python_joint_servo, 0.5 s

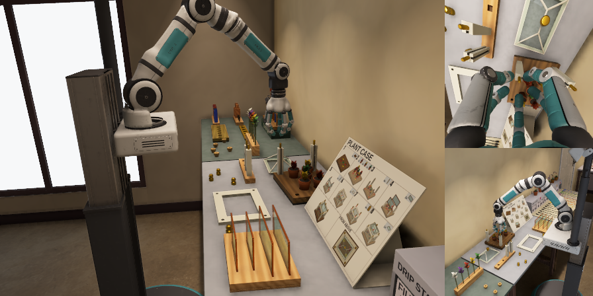R joints -15 33 99 1 48 59, 594 149 1041, 0 1 -100, 71 -70 0, 37, tips 0 -27 147, 25 -8 146, 16 22 146, -15 21 146, -25 -8 146. Torso joints 790. Base. Camera 158 -1187 1430, 14 94 -31, 99 -16 -5
arm.servo_j([-0.267, 0.571, 1.729, 0.011, 0.834, 1.034])
arm.gripper.move(0.037)
arm.move_thumb(0.000, -0.027, 0.147)
arm.move_index(0.025, -0.008, 0.146)
arm.move_middle(0.016, 0.022, 0.146)
arm.move_ring(-0.015, 0.021, 0.146)
arm.move_little(-0.025, -0.008, 0.146)
torso.move(0.790)
base.move(0.000, 0.000, 0.000)

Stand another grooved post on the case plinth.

arm.servo_j([-0.321, 0.454, 1.959, 0.011, 0.722, 0.722])
arm.gripper.move(0.038)
arm.move_thumb(0.000, -0.027, 0.146)
arm.move_middle(0.015, 0.022, 0.146)
